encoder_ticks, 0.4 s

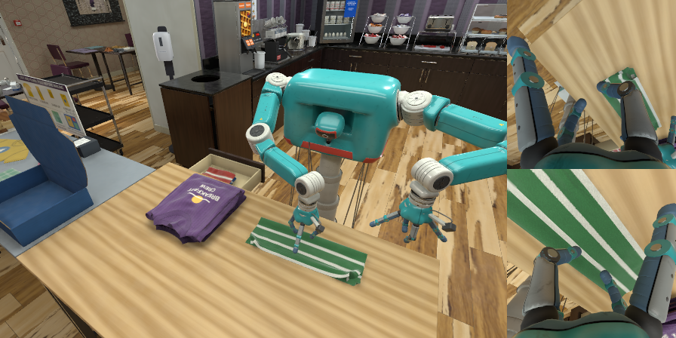R joints 72 2 -68 57 -114 86 -29, 462 53 880, 0 0 -100, 9 -100 0, 43, tips 0 -28 123, 96 0 108, 0 28 123, -95 0 110. L joints 58 76 -61 114 -94 83 63, 411 346 982, 1 -1 -100, 98 22 1, 26, tips 0 20 123, 94 0 110, 0 -20 123, -96 0 109. Torso joints 508. Base. Camera 1112 254 1590, -71 -44 -55, -51 86 -2
2865,2068,1278,2698,755,3027,1724,43,0,-28,123,96,0,108,0,28,123,-95,0,110,2712,2916,1355,3344,984,2993,2764,26,0,20,123,94,0,110,0,-20,123,-96,0,109,508,0,0,2048

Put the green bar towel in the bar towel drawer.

2863,2051,1279,2677,751,3020,1763,43,0,-28,123,96,0,109,0,28,123,-97,0,109,2709,2926,1357,3349,993,2996,2764,27,0,20,123,97,0,108,0,-20,122,-96,0,108,508,0,0,2048
